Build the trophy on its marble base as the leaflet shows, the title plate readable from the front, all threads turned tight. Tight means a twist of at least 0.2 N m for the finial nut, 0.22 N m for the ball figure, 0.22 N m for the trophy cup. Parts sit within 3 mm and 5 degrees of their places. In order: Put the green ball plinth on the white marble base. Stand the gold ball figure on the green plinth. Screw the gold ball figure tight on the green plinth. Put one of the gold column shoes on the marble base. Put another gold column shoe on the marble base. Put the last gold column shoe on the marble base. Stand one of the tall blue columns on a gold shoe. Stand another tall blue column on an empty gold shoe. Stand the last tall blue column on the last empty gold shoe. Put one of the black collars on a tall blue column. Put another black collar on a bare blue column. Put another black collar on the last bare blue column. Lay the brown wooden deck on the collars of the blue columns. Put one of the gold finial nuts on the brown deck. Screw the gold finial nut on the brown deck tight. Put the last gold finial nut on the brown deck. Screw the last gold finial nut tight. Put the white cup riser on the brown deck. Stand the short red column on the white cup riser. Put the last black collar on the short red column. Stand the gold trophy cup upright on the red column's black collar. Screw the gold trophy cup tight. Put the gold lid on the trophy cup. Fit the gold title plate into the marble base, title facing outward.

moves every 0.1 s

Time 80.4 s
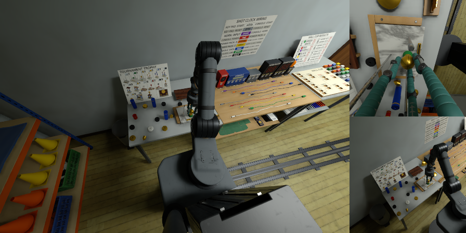C556 R533690390500600500587500452041e532562366 E483556

hold
hold
hold
R500500500500504500500
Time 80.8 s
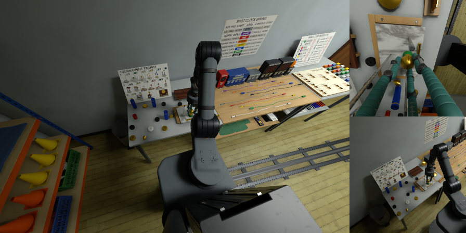C556 R533690390500600500587500451040e533562366 E483556

R500500500500524501500
R500500500500546501500
R500500500500557500500
R500500500500559501500
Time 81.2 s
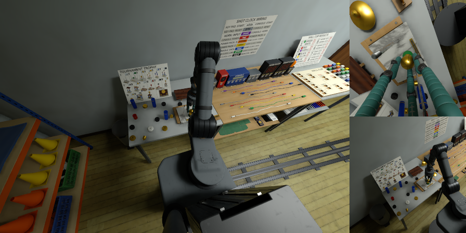C556 R533690390500600500536500407040e532562366 E483556

R500500500500558501500
R500500500500558500500
R500500500500559501500
R500500500500559501500
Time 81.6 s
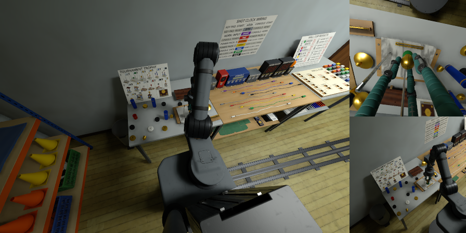C556 R533690390500600500451500413040e530562365 E483556

R500500500500558500500
R500500500500554500500
R500500500500534500500
hold
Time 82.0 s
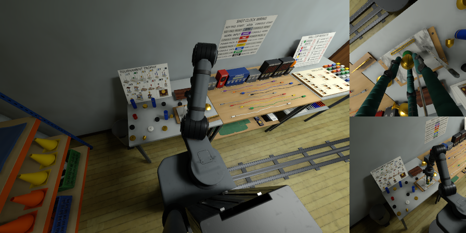C556 R533690390500600500409500458040e529563365 E483556

hold
R500500500500500500500
R500500500500500500510
R500500500500500500508
hold
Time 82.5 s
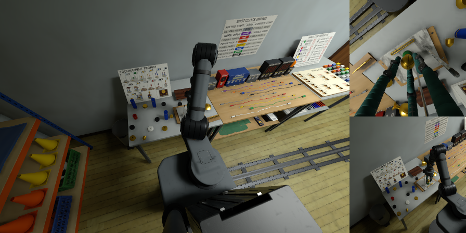C556 R533690390500600500409500459046e529563365 E483556

hold
R500500500500496500500
R500500500500475500500
R500500500500453500500
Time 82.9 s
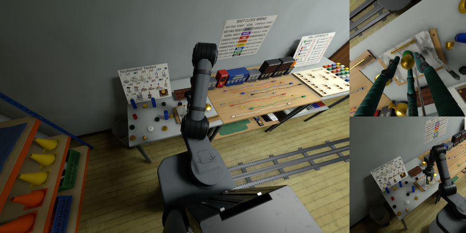C556 R533690390500600500417500445048e529563365 E483556

R500500500500443500500
R500500500500441500500
R500500500500440500500
R500500500500440500500
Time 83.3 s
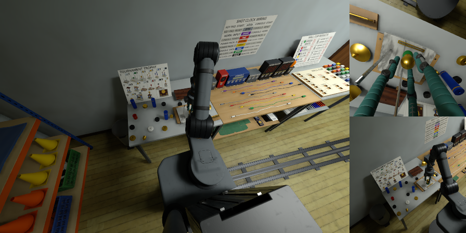C556 R533690390500600500490500401048e531562366 E483556

R500500500500441500500
R500500500500441500500
R500500500500441500500
R500500500500445500486
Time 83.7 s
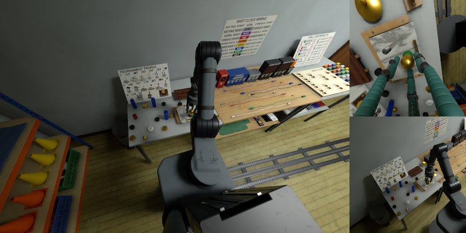C556 R533690390500600500571500430048e533562366 E483556

R500500500500466500500
R500500500500488500500
hold
hold
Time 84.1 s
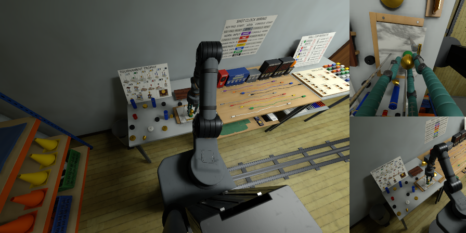C556 R533690390500600500589500455040e533562366 E483556

hold
R500500500500504500500
R500500500500525500500e495500501
R500500500500547500500
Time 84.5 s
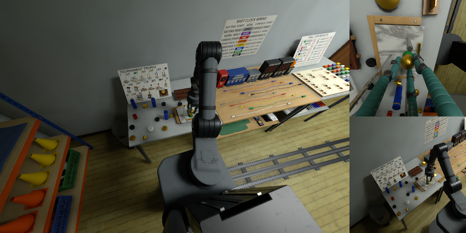C556 R533690390500600500581500441040e532562366 E483556

R500500500500556500500
R500500500500558501500
R500500500500559501500
R500499500500559501500
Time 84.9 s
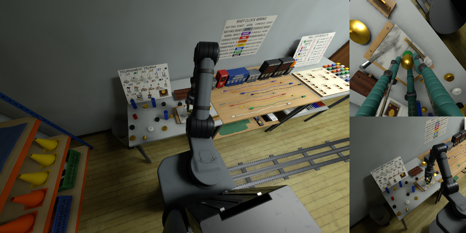C556 R533691390500600500508500400040e531563366 E483556

R500499500500559501500
R500499500500558501500
R500499500500558501500
R500499500500555501500
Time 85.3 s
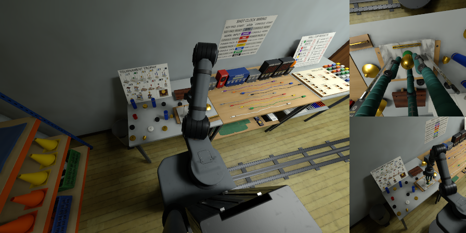C556 R533691390500600499428500431040e529563365 E483556

R500499500500534501500
R500499500501512500500
hold
hold
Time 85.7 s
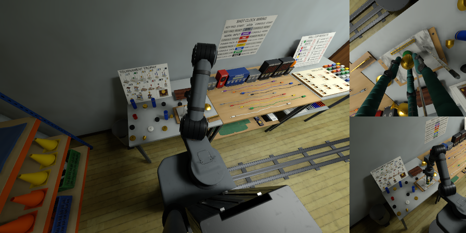C556 R533691390500600500410500456040e529563365 E483556

R500499500500500500510
R500499500500500500508
hold
hold
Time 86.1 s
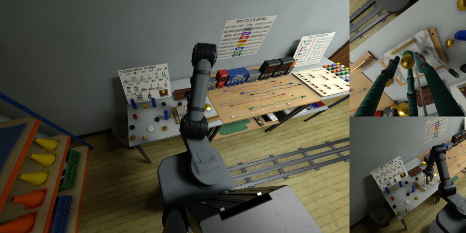C556 R533690390500600500410500456048e529563365 E483556

R500501500500495500500
R500500500500475500500
R500500500500454500500
R500500500500444500500
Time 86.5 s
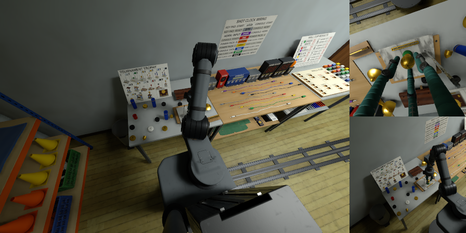C556 R533690390500600500432500427048e529563365 E483556

R500500500500441500500
R500500500500441500500
R500500499499442500500
R500500500499442500500
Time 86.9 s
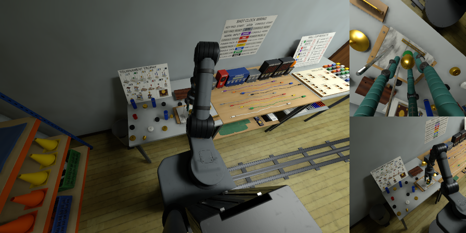C556 R533690390500600500514500401048e531562366 E483556

R500500501500442500500
R500500500500442500500
R500500500500445500486
R500500500500466501500
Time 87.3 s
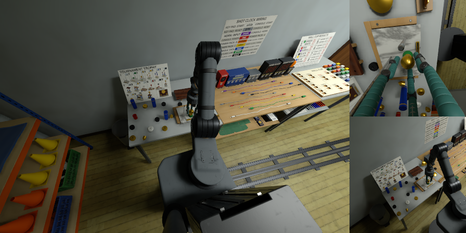C556 R533690390501600500584499446048e533562366 E483556

R500500500500488501500
hold
hold
hold
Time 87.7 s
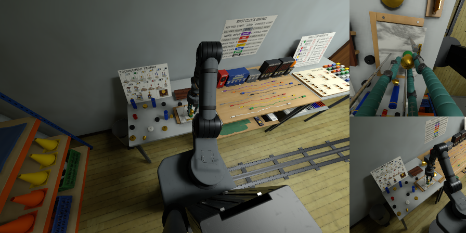C556 R533690390500600500590500455040e533562366 E483556

R499500500500505500500
R500500500500525500500
R500500500500546500500
R500500500500556500500
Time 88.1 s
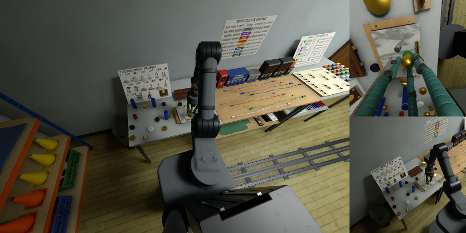C556 R533690390500600500568500426040e533562366 E483556

R500500500500558500500
R500500500500559500500e492501497
R500500500500559500500
R500500500500558500500
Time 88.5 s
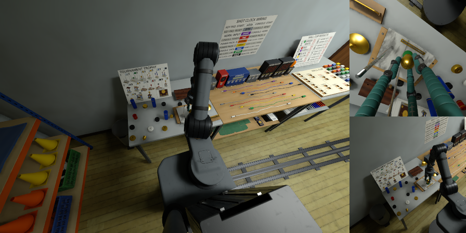C556 R533690390500600500486500401040e531563365 E483556

R500500500500558500500
R500500500500559500500
R500500500500555500500
R500500500500534500500
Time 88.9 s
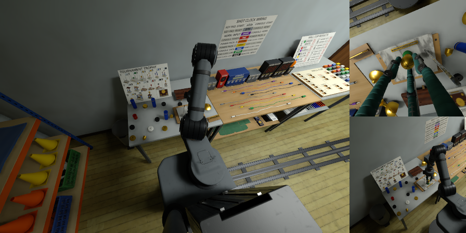C556 R533690390500600500416500446040e529563364 E483556

hold
hold
hold
R500500500500500500510
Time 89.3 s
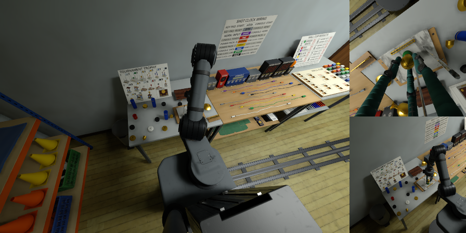C556 R533690390500600500411500455040e528563364 E483556

R500500500500500500508
hold
hold
R500500500500487500500
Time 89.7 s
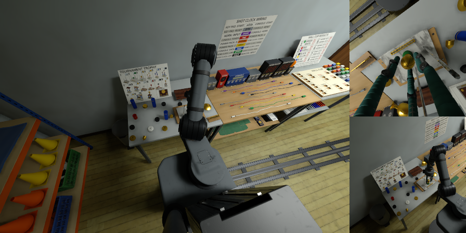C556 R533690390500600500411500455048e528563364 E483556

R500500500500464500500
R500500500500448500500
R500500500500442500500
R500500500500442500500
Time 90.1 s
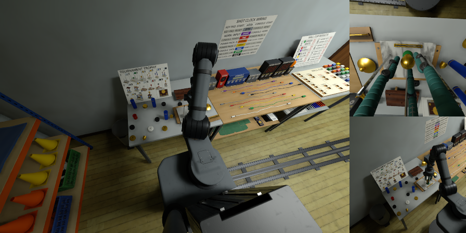C556 R533690390500600500459500409048e530563365 E483556

R500500500500442500500
R500500500499442500500
R500500500499442500500
R500500500500443500500
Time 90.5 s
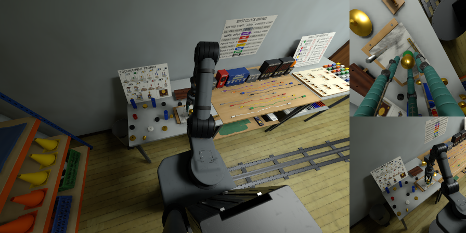C556 R533690390500600499544499410048e531562366 E483556

R500500500500443500500
R500500500500455500486
R500500500500478501500
hold
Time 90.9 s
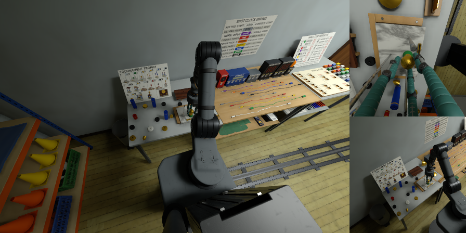C556 R533690390500600500588500453042e533562366 E483556

hold
hold
R500500500500501500493
R500500500500514500500
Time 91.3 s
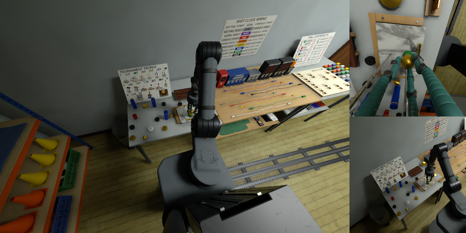C556 R533690390500600500588500453040e533562366 E483556

R500500500500537500500
R500500500500552500500
R500500500500557500500
R500500500500559500500
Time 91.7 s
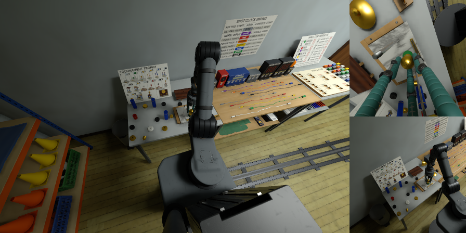C556 R533690390500600500539500408040e532562366 E483556

R500500500500559500500
R500500500500558500500
R500500500500558500500
R500500500500558500500
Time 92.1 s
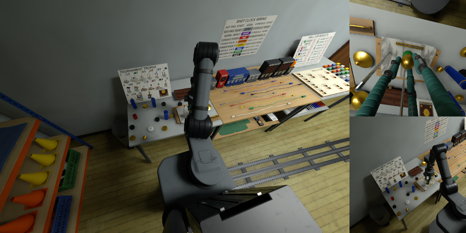C556 R533690390500600500453500412040e530563366 E483556

R500500500500558500500
R500500500500546500500
R500500500500522500500
hold
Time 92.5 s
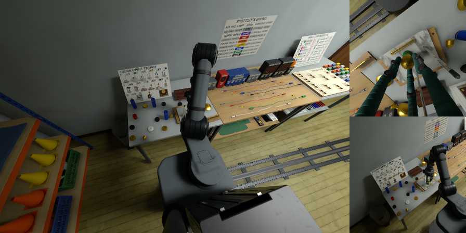C556 R533690390500600500410500457040e529563365 E483556

hold
R500500500500500500510
R500500500500500500508
hold
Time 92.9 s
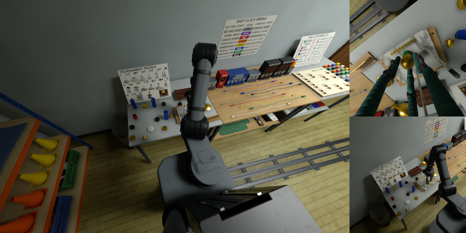C556 R533690390500600500410500457046e529563365 E483556

hold
R500500500500496500500
R500500500500475500500
R500500500500453500500
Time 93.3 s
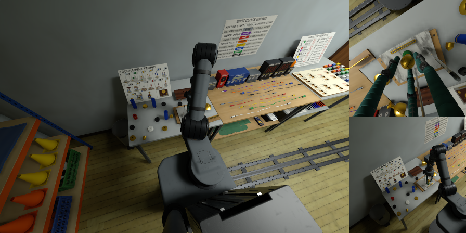C556 R533690390500600500418500443048e529563365 E483556

R500500500500443500500
R500500500500441500500
R500500500500441500500
R500500500500441500500
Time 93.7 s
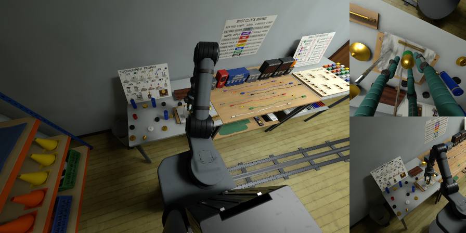C556 R533690390500600500491500400048e531562366 E483556

R500500500500441500500
R500500500500441500500
R500500500500442500500
R500500500500446500486
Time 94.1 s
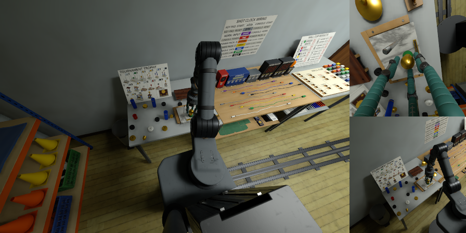C556 R533690390500600500572500430048e533562366 E483556

R500500500500466500500
R500500500500488500500
hold
hold
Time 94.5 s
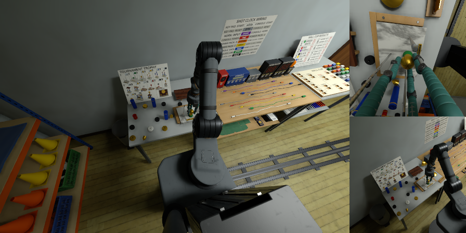C556 R533690390500600500589500455040e533562366 E483556

hold
R500500500500504500500
R500500500500524500500
R500500500500547500500e493501500
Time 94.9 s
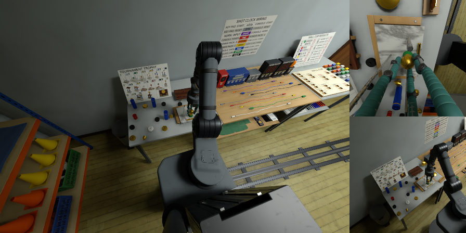C556 R533690390500600500581500442040e533562366 E483556

R500500500500557500500
R500500500500558501500
R500500500500558501500
R500500500500558501500
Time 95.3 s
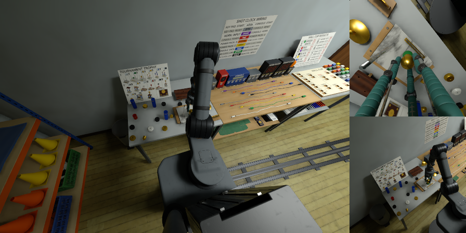C556 R533690390500600500508500400040e530562366 E483556

R500500500500559501500
R500500500500559501500
R500500500500558501500
R500500500500554501500
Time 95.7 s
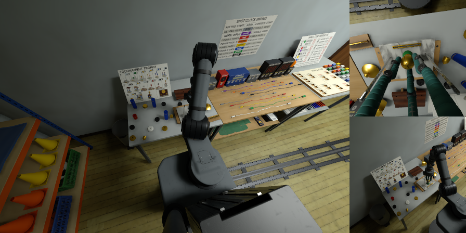C556 R533690390500600500428500430040e529563365 E483556

R500500500500534501500
R500500500500512500500
hold
hold
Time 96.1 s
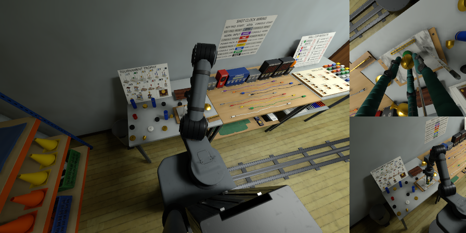C556 R533690390500600500411500455040e528563365 E483556

R500500500500500500510
R500500500500500500508
hold
hold
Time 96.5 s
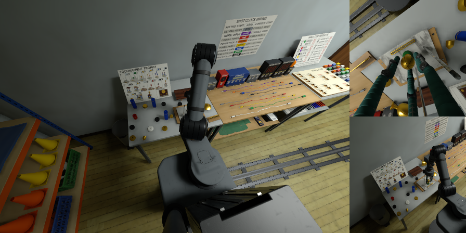C556 R533690390500600499411500455048e528563365 E483556

R500500500500496500500
R500500500500476500500
R500500500500454500500
R500500500500444500500
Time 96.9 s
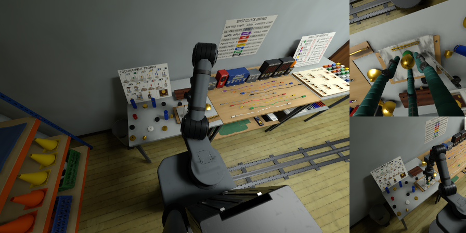C556 R533690390500600500432500427048e529563365 E483556

R500500500500442500500
R499500500500442500500
R499500500500442500500
R500500500500442500500
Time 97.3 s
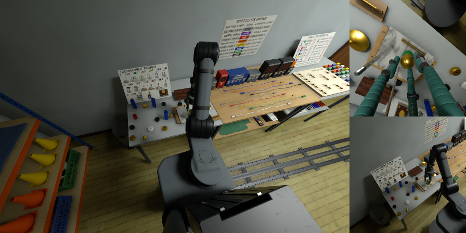C556 R533690390500600500513500401048e531562366 E483556

R500500500499442500500
R500500500499442500500
R500500500500446500486
R500500500500466500500
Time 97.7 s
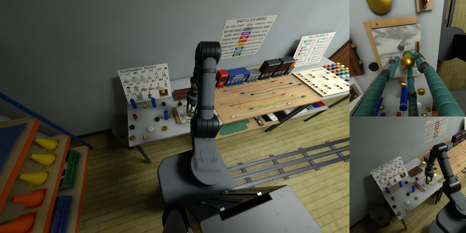C556 R533690390500600500584499445048e532562366 E483556

hold
R500500500500499501500
hold
hold
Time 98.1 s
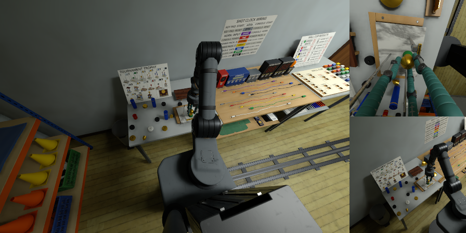C556 R533690390500600500589500454040e533562366 E483556

R499500500500504500500
R499500500500525500500
R499500500500547500500
R499500500500557500500
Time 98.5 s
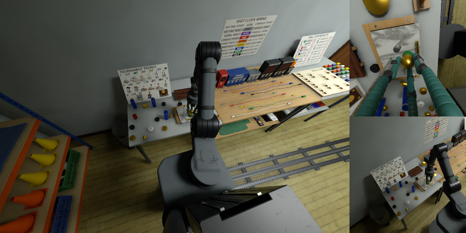C556 R533690390500600500567500426040e532562366 E483556

R499500500500558500500
R499500500500559500500
R499500500500559500500
R499500500500559500500
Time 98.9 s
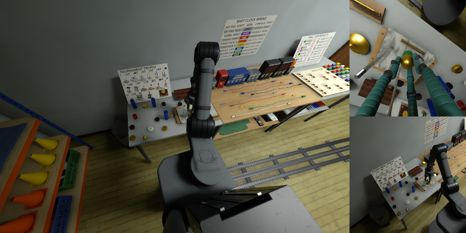C556 R533690390500600500486500401040e531563366 E483556

R499500500500559500500e493502497
R499500500500559500500
R499500500501555500500
R499500500501535500500
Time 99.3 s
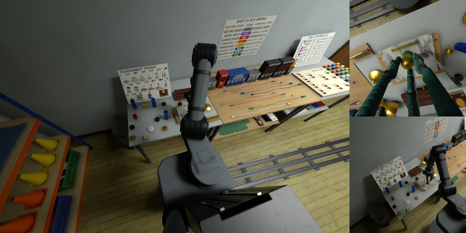C556 R533691390500600500416500446040e529563365 E483556

hold
hold
hold
R499500500500500500510
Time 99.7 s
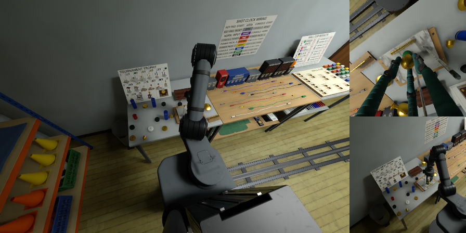C556 R533691390500600500410500456040e528564365 E483556

R499500500500500500508
hold
hold
R501500500500487500500
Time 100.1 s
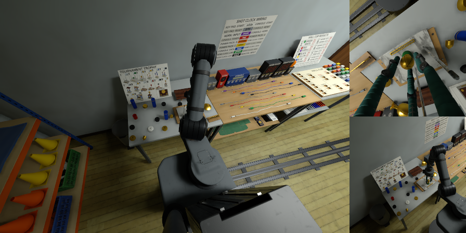C556 R533691390500600500411500453048e528564365 E483556

R501500500500464500500
R500500500500448500500
R500500500500442500500
R500500500500441500500
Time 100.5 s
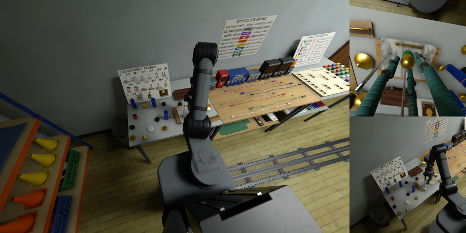C556 R533691390500600500469500405048e530563366 E483556

R500500500500442500500
R500501500499442500500
R500501500499442500500
R500500500500442500500
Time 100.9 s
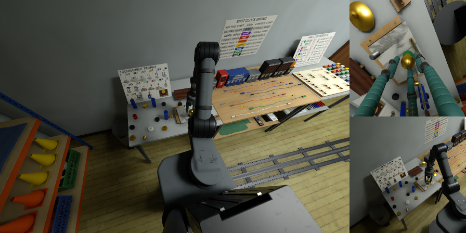C556 R533691390500600500554499416048e531563366 E483556

R500500499500442500500
R500500500500455500486
R500500501500478501500
hold
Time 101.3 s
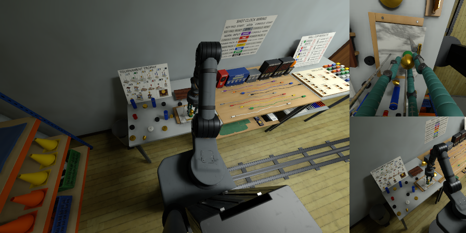C556 R533691390500600500589500454041e533563367 E483556

hold
hold
R500500500500501500493
R500500500500514500500
